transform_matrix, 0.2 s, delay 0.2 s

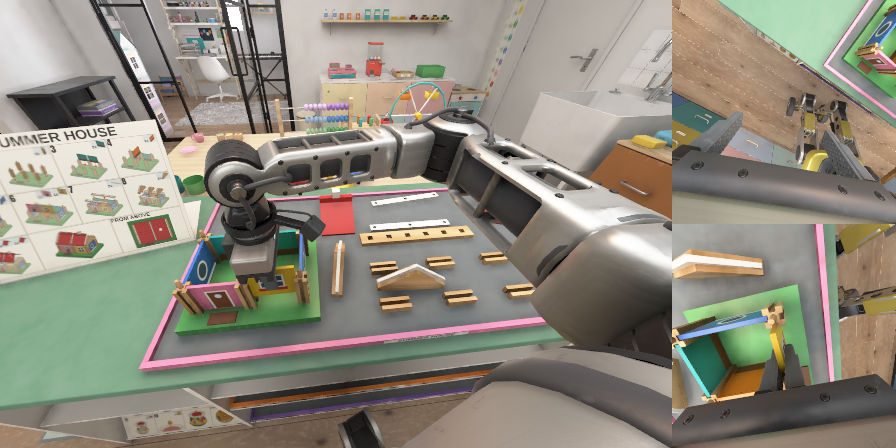R 370 -30 100, 0 0 -100, -95 31 0, 5. L 243 323 318, 0 0 -100, 0 -100 0, 110. Base. Head -25 42. Camera 116 -35 437, 67 -32 -67, -42 -91 0
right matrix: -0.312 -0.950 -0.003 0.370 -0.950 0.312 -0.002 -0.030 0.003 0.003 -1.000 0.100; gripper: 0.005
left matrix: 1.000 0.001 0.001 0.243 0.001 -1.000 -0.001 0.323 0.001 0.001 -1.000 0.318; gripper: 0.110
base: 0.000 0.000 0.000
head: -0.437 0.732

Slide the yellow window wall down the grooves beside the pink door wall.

right matrix: -0.312 -0.950 -0.001 0.371 -0.950 0.312 0.000 -0.030 0.000 0.001 -1.000 0.071; gripper: 0.000
